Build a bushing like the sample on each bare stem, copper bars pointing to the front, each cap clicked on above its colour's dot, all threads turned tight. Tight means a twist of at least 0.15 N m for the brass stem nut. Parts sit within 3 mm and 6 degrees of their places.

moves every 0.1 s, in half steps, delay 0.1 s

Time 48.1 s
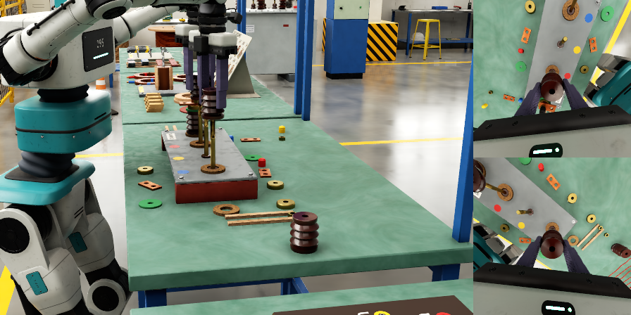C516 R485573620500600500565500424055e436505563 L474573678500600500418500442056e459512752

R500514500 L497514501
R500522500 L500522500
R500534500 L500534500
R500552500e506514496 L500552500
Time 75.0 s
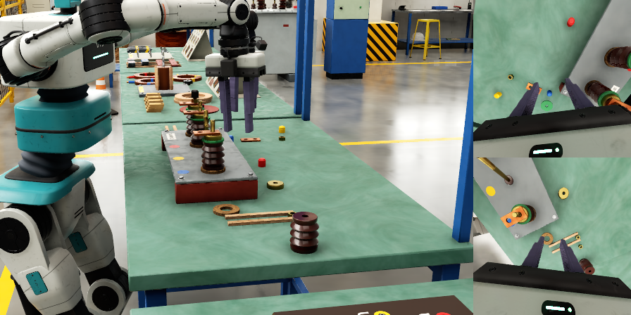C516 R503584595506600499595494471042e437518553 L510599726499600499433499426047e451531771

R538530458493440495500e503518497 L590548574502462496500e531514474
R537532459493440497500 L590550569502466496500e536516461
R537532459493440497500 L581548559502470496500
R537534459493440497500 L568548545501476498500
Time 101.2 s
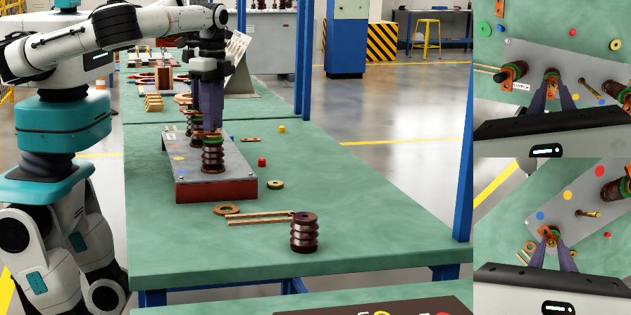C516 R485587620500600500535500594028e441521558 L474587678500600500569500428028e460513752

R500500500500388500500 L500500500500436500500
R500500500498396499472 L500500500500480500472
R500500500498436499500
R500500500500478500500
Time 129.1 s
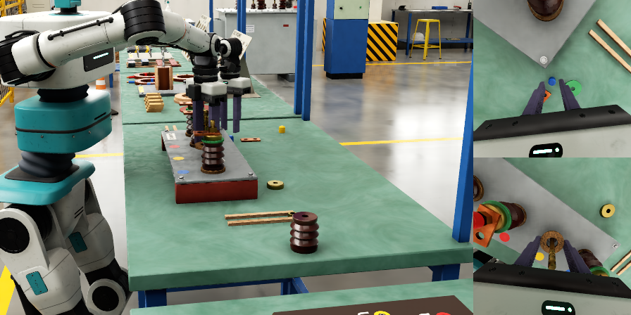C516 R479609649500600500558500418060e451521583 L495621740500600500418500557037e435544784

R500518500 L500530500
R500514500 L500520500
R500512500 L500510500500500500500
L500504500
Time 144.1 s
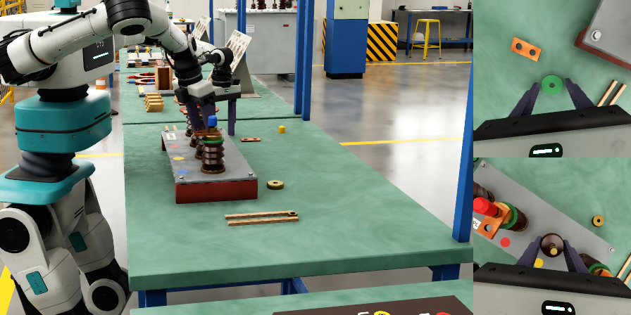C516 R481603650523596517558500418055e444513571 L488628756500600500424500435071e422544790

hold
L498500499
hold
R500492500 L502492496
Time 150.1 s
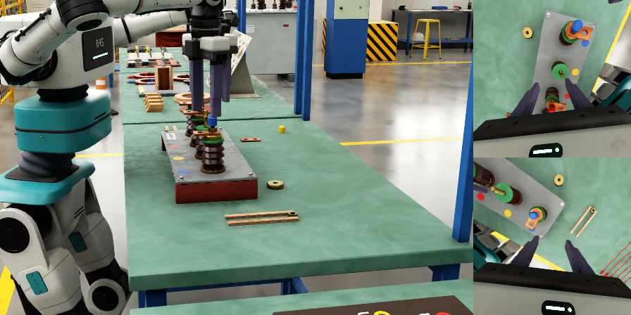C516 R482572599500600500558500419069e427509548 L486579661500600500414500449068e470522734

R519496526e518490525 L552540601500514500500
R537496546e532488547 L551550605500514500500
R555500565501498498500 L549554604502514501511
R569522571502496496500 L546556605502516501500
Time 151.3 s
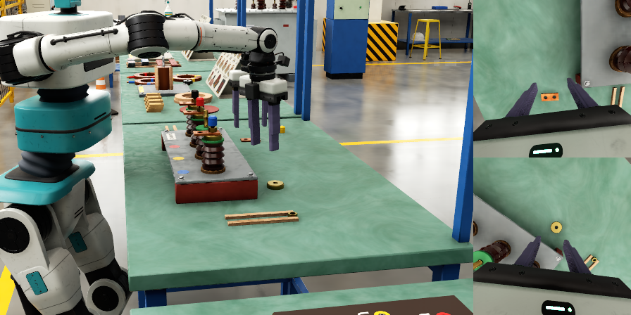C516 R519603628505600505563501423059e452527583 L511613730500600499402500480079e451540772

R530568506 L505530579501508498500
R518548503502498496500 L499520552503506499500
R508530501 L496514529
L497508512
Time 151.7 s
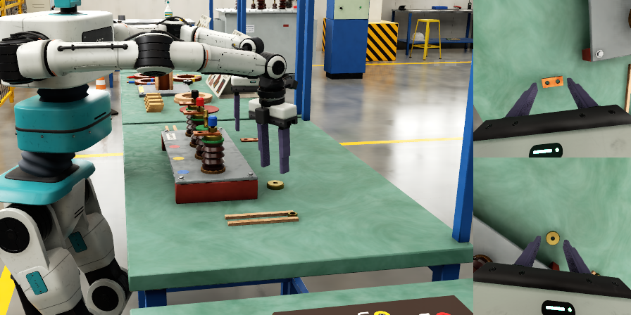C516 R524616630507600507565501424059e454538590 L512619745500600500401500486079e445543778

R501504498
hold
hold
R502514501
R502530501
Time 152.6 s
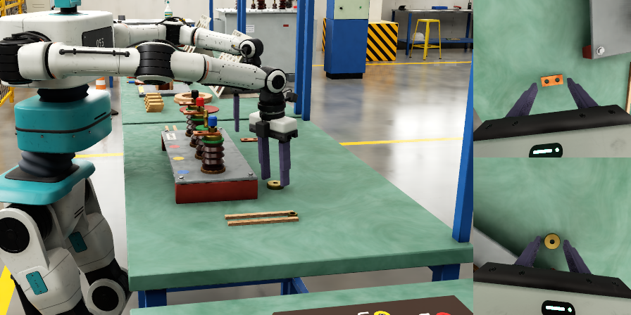C516 R525625630507600507565500424059e455543591 L511619746500600500401500486079e444543778

hold
hold
hold
hold
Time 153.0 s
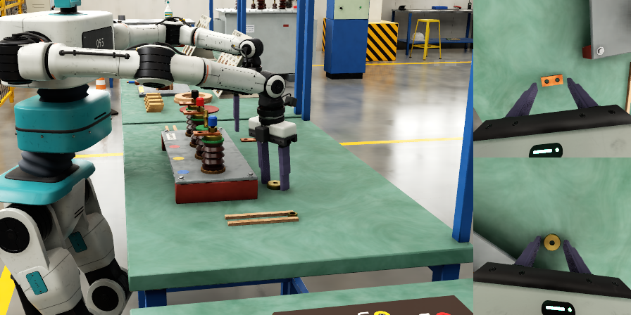C516 R525627630508599507565500424044e455544591 L511619746500600500401500486079e444543778

hold
R500498500
R497486501
R492468503
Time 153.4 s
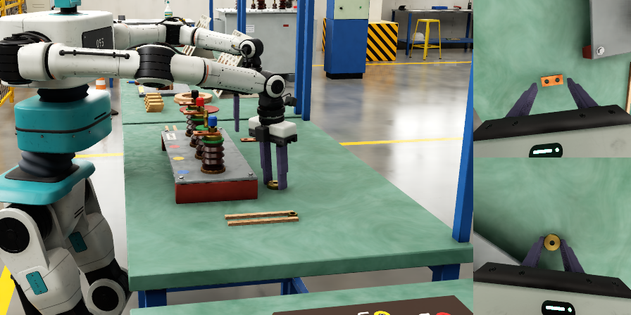C516 R525626630508599507565500424043e454543590 L511619746500600500401500486079e444543778

R480440506
R465414511499500502500
R450400515
R439398519e480422465
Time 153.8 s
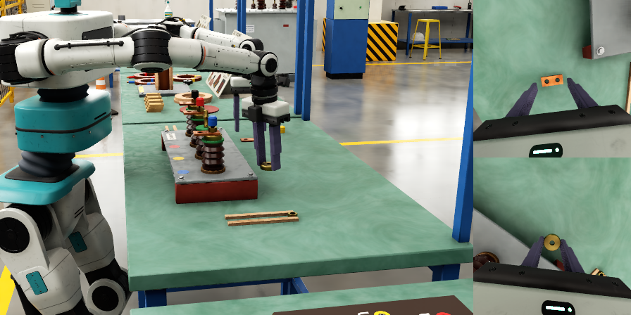C516 R517609632508599506565500424043e453531583 L511619746500600500401500486079e444543778

R432402521
R427406523
R422410525
R415416526
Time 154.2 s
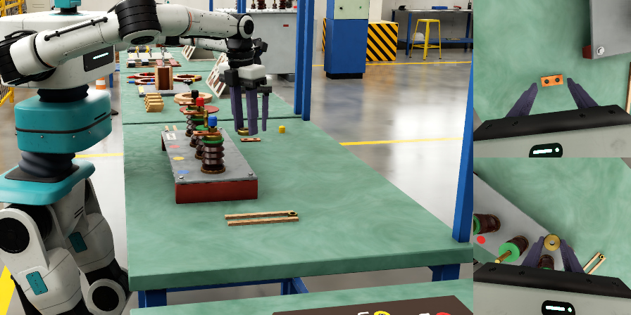C516 R501588637508599506565500424043e447515576 L511619746500600500401500486079e444543778

R409426528
R409438530
R416458527e475458493
R430476522
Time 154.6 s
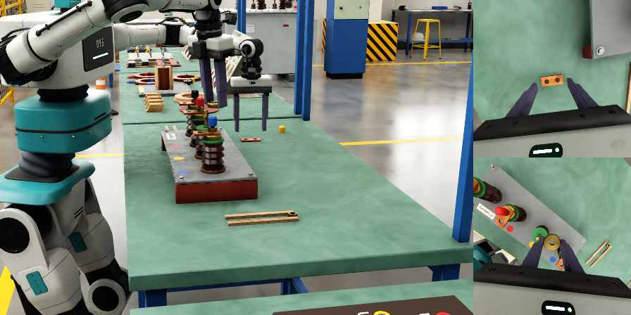C516 R482575643508599506565499424043e440504572 L511619746500600500401500486079e444543778

R452494516
R472504510
R489504504 L502500501
R497502501
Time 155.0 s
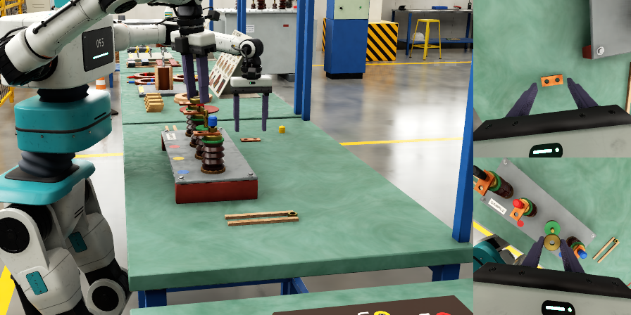C516 R475574645507600507565500424043e439502572 L511619746500600500401500486079e444543778

L500500500
hold
R502500501
R509502508
R515506515
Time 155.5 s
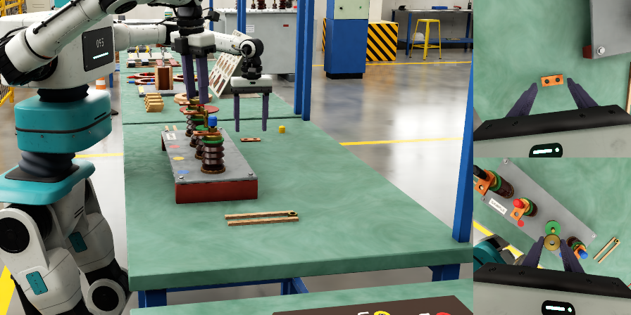C516 R475575645507600507565500424043e439502572 L512619746500600500401500486079e444543778

R519510517
R520512515
R513512510501500498500
R507512505
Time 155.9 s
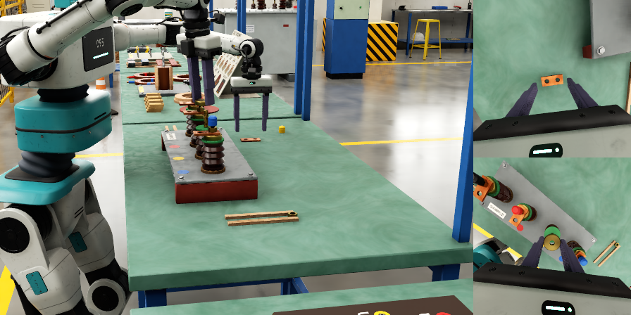C516 R479577649507600506565500424043e442504577 L512619746500600500401500486079e444543778

R503512503
R502512501
R500514500
R500516500 L500502500
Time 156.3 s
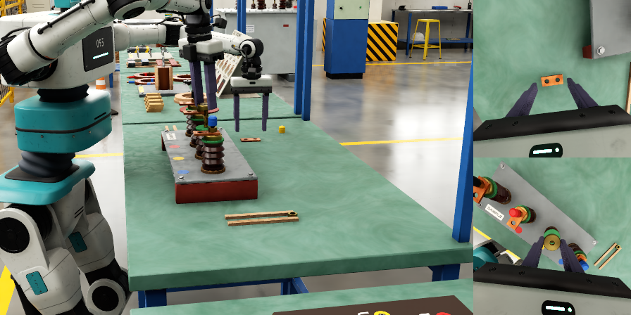C516 R480580649508599507565500424043e442505577 L511619746500600500401500486079e444543778

R498524499 L500512500
R498534499 L501524498
R500540500 L499532497
R500540500 L498534499
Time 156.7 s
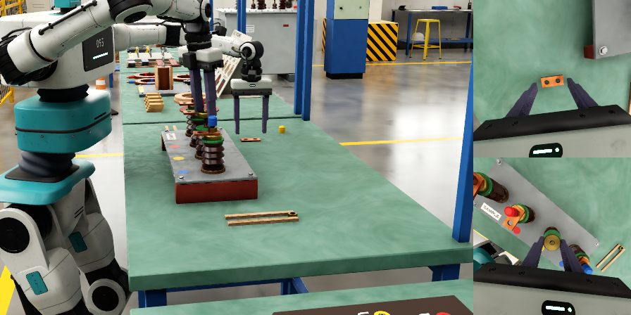C516 R479587649508599507565500424043e444509577 L512623746500600500401500486079e445544778

R500528500 L500526500
R500514500500500500513 L500514500500502500476
L500504500
hold
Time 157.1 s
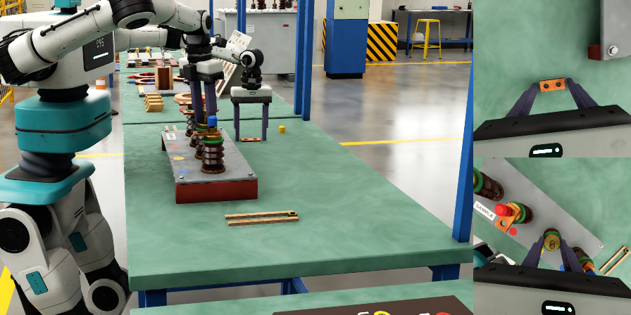C516 R479592649508599507565500424043e445510577 L511628746499600500401499487079e445545777

hold
hold
hold
R500498500 L500498500
R500482500 L502488494
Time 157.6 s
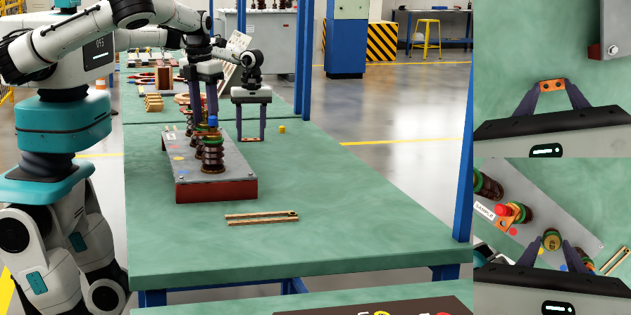C516 R479592649508599507565500424056e445511577 L511628746499600500401500487063e445545777

R501462498500502500500 L505472485
R506438492500506500500 L504452460
R516424479500510500500 L505436437500498500500
R531446454499514502500 L503430418
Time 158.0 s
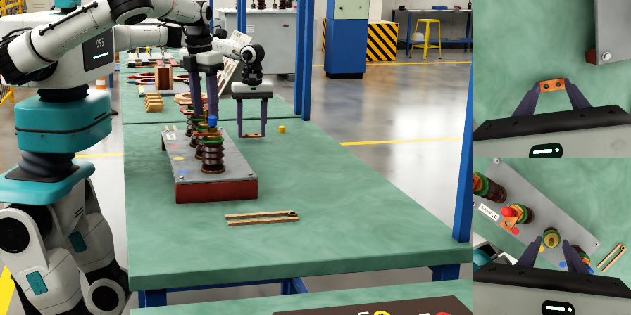C516 R481581648508599507563500422056e442506575 L512620739500600500401500487063e448543775

R548480429499518502500 L495432406500498500500e531474470
R562514411500522500500 L489436399e532472466
R568540403500526500496 L484440397500498500500e535476460
R568554403500528500500 L475444396e534474456
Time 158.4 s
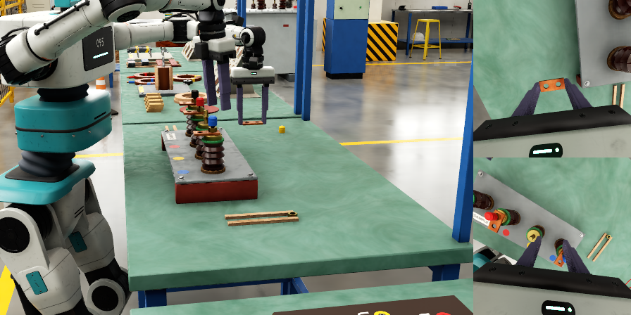C516 R492579632508600505550501413056e441509567 L511605718500600500401500485063e456537767

R568558403498528499478e502534475 L470448398499498502500
R567562405498530499500e505534483 L464450397499496502500
R566564407498530499500 L459452397
R566566407499528497500 L456458400498498499500
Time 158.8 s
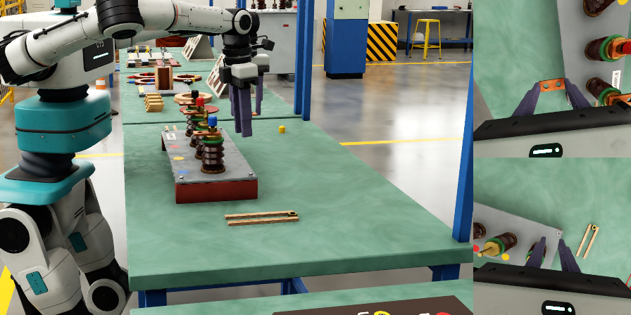C516 R508593610508600503529501404034e443518563 L504593695500600501402500483063e463531755

R566566407499528497500 L451460401
R566566409499526497500 L444462402499498502500
R564564412499524497500 L439462404
R557556424499520497500 L434464410499498502500
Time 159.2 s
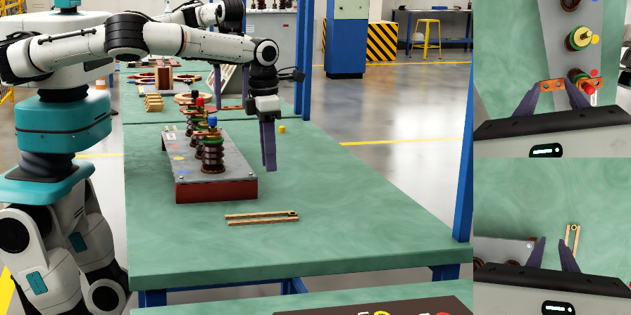C516 R522608589509600501509500400034e447531565 L493584673500600501402500481063e469526741

R545546441499516497500 L433468419498498499500
R531534463499510497500 L437472434498498499500e504470450
R517522481499506497500 L445476450
R509510495 L463484471
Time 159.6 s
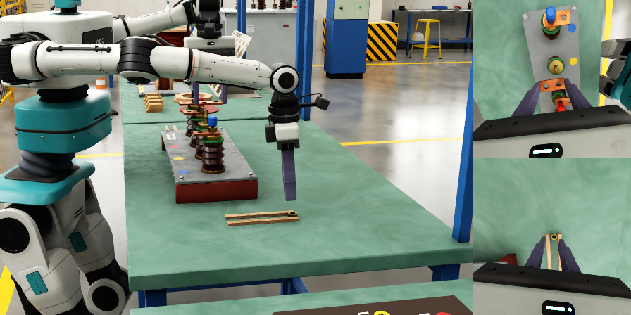C516 R531617578509600500498501400034e450539572 L479578656501600500402501480063e471520729

L479490484
L491494492
hold
hold
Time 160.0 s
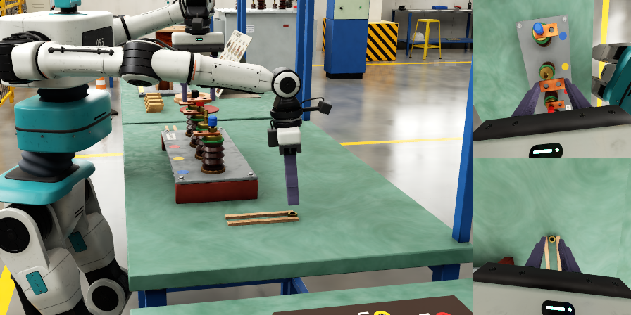C516 R531618577510600500497500400034e450540572 L474576652500600500402500480063e471519727

hold
L502502494
L504506486
L503510482
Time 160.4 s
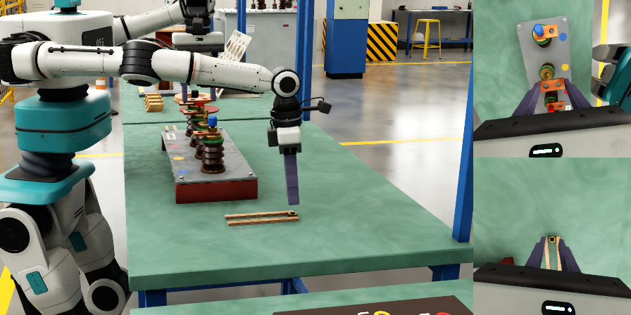C516 R531618577510599500497500400034e450540572 L475576651500600500402500480063e471519726

L503512482
L503512488
R500500500 L502512494
L502512496
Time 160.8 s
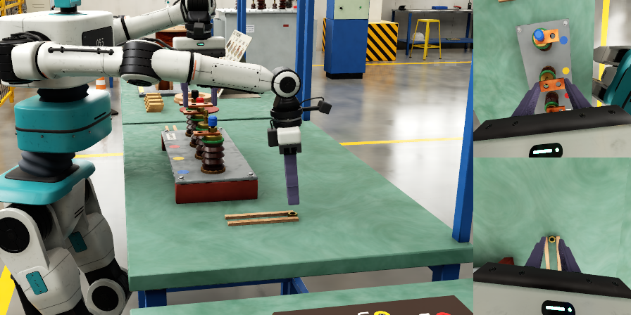C516 R531618577510599500497500400034e450540572 L476579648500600500402500480063e472520723

L499512497
L498512499
R500502500 L499514502
R500514500500498500500 L502518501
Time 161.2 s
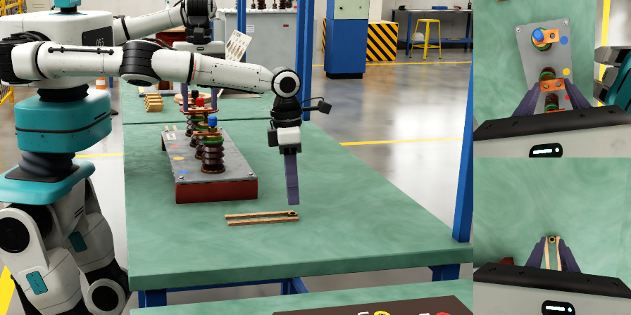C516 R531618577510599500497500400034e450540572 L475582648500600500402500480063e472522723

R500528500 L500524500
R500538500500498500500 L500528500
R500538500500498500500 L500528500
R500526500 L500520500
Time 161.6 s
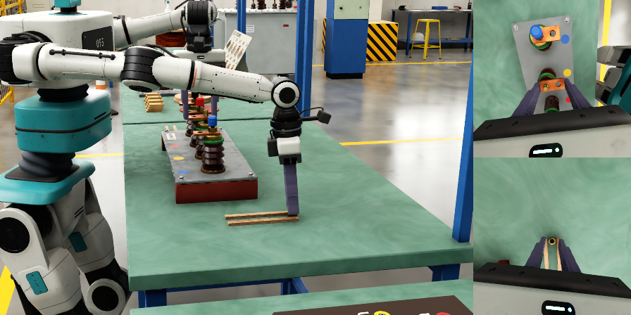C516 R531625577510600500499500400034e451544573 L476588648500600500402500480063e473525723

R500514500500500500466 L500512500500500500513
hold
hold
hold
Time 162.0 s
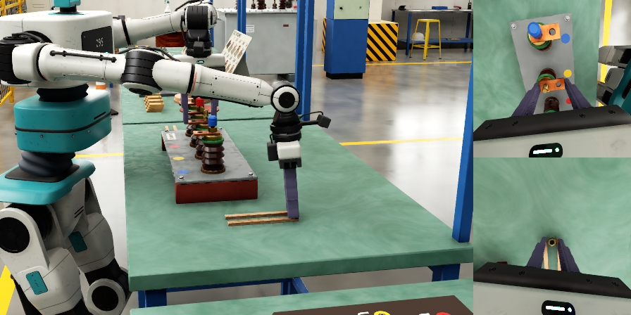C516 R531626577510599500499500400018e451545574 L475590648500600500402500480076e473525723

hold
hold
R498508499 L502498501
R496496505 L505486504
R491482511500496500500 L510474513
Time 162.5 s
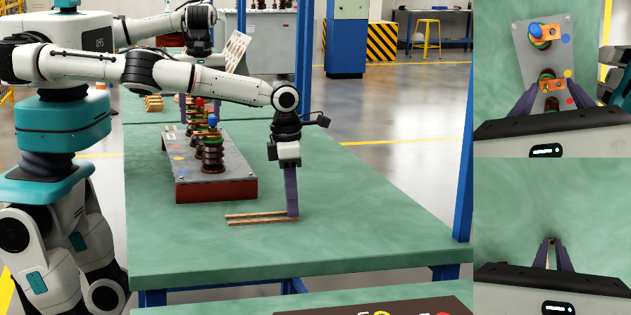C516 R531626578510600500499500400018e451544573 L476588649500600500402500480076e473525724

R483460525497478501500 L528472541500494500500
R475446542498460504500 L548474571498488499500
R473446543494448504500 L562486592498482499500
R474454539494442504500 L568500599501478498500
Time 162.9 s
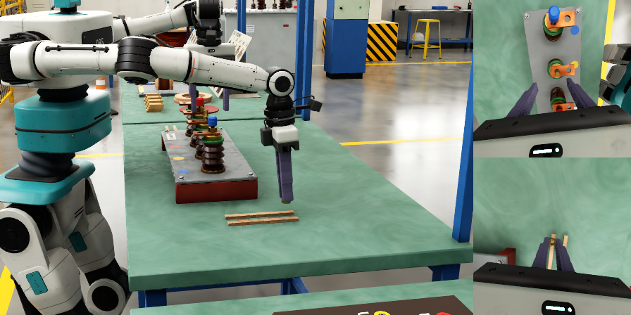C516 R527617584510600499520497402018e449537568 L483583660500600499404500473076e471524732

R473462536496438505500 L567508601501478498500
R473464536496438505500 L567512603499476497500e473512573
R475464537496440505500 L566516605499474497500e471512566
R477466538496440505500 L565516607499474497500e470510559
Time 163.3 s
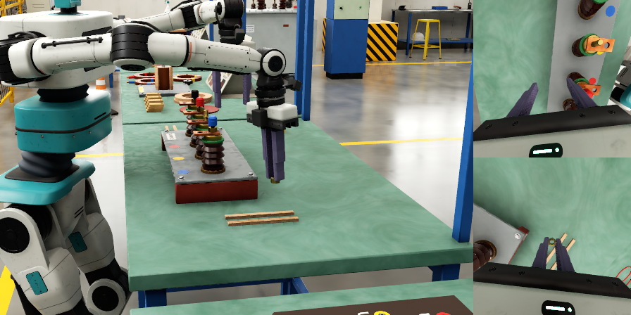C516 R521607593507600499568494427018e447529566 L500586686502600498411501454076e464528753

R477470538496438505500e499476508 L563520606499472497500e471514553
R475470537496438505500 L561522605500472496461
R476470535496440505500 L559522606500472496500
R476472535496440505500 L559524606499472497500
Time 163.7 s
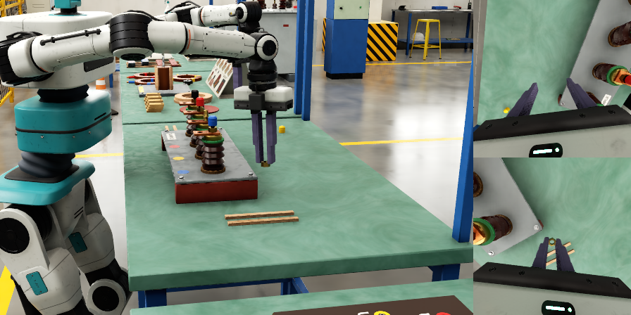C516 R515600601505600498594495467018e446525567 L514590710504600498423502436066e458531764

R476474535498440506500 L559526606499472497500
R478476536498438506500 L556528607499472497500
R476476535498438506500 L553530608499474497500
R476476535498440506500 L551530609499474497500
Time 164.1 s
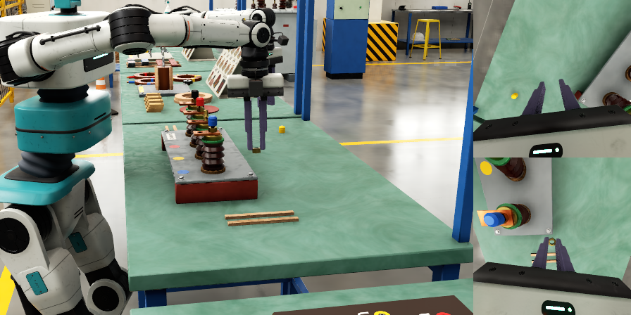C516 R510595609503600497599498514018e446522568 L526597734506600497439501421037e454535768

R475476537498440506500 L549532608499474497500
R475478537498438506500 L547534608499474497500
R477478538499438506500 L543538606500476496500
R478478536499440506500 L537540601500478496500
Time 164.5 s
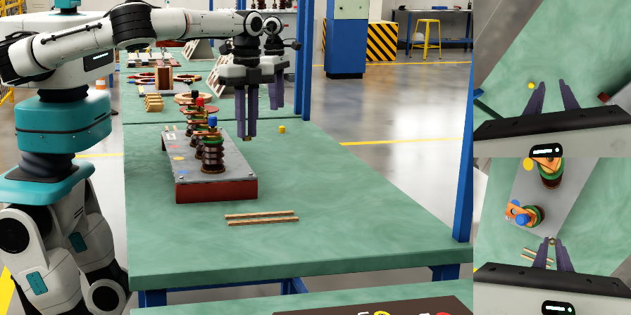C516 R505590617501600496585501553018e447521570 L535603756507600496454500411037e455538768

R475478537499440506500e503486519 L527542584499482497500
R473480538499438506500 L519542563499488497500
R474480539499438506500 L513534536501492498500
R474480539501440507500 L507524514501494498500
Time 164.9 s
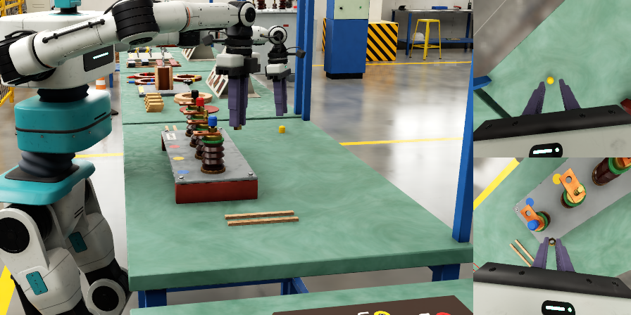C516 R499585626498600495545505589018e448518575 L539613774508600496466499406037e460543762

R474482541502440505500 L504512502
R473482543502438505500
R472480545501438507500
R470482544501440507500
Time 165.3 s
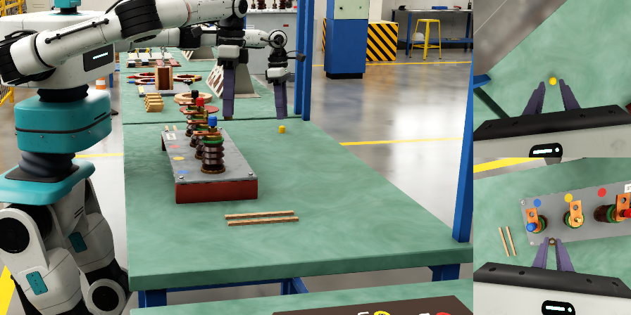C516 R493581634496600495504505600018e448518579 L540615774509600496467500406037e460544762

R469484546502440505500
R469484547504440506500
R470484548503444508500e503492534
R472486545502450505500
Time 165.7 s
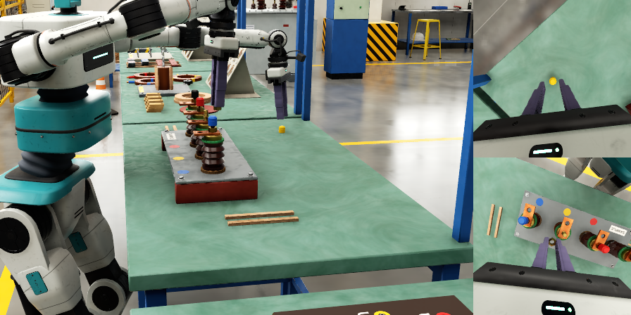C516 R485576646493600494454502589018e450517587 L540615774509600497467500406037e460544762

R479490532503464503500
R487494520501478503500
R493498510501490503500
hold
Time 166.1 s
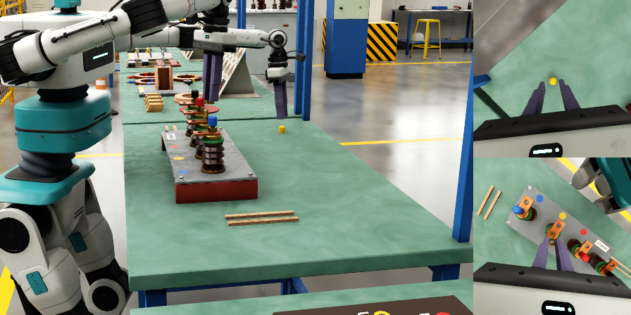C516 R482575651492599494437500578018e450516591 L540615774509599496467500406037e460544762

hold
hold
R495502496
R491506492
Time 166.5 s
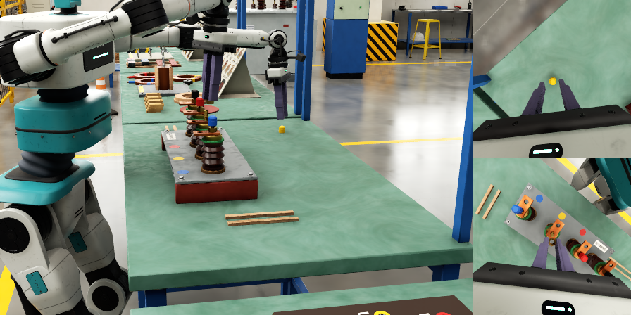C516 R482575651492599494438500578018e450516590 L540615774509599496467500406037e460544762

R489508491
R491508492
R493508495
R496510498
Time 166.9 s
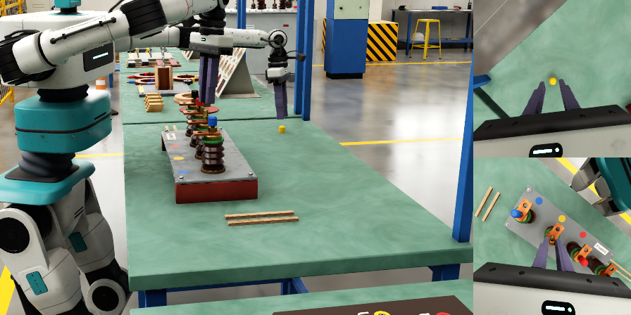C516 R479577649492599494438500578018e450517587 L540615774509599496467500406037e460544762

R498508499
R501508498
R501512498
R500516500
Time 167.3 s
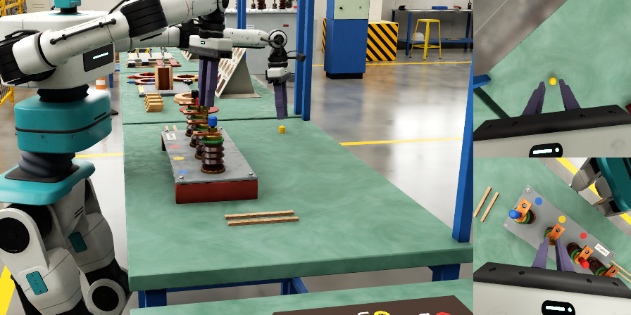C516 R479579649492599494438500578018e450518587 L540615774509599496467500406037e460544762

R500522500
R500526500
R500520500
R500512500500500500510
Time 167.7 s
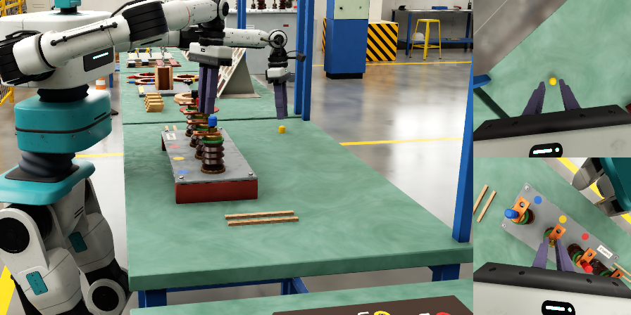C516 R479584649492599494438500578018e451520586 L540615774509600496467500406037e460544762

hold
hold
hold
hold
